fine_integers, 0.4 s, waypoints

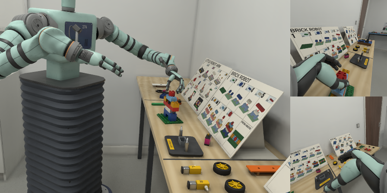R 489 -282 311, 25 80 -54, 95 -30 0, 75, tips 13 -4 105, 18 83 105, 3 84 105. L 523 186 156, 0 -70 -71, -100 0 0, 40, tips 12 -13 105, 18 -65 105, 3 -66 106. Base. Camera 977 -957 464, -45 85 -28, 87 48 7
48923,-28186,31066,-18915,-13909,-10366,7474,1275,-427,10487,1762,8258,10484,317,8356,10546,52300,18559,15555,17599,-17660,7271,4007,1246,-1295,10468,1819,-6528,10533,302,-6596,10551,0,0,0

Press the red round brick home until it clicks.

48950,-28210,31045,-18909,-13903,-10374,7505,1272,-462,10528,1683,8296,10529,312,8335,10547,52135,18278,16611,17391,-17428,7483,2791,1246,-1995,10468,1819,-6028,10533,302,-5996,10551,23,-40,2
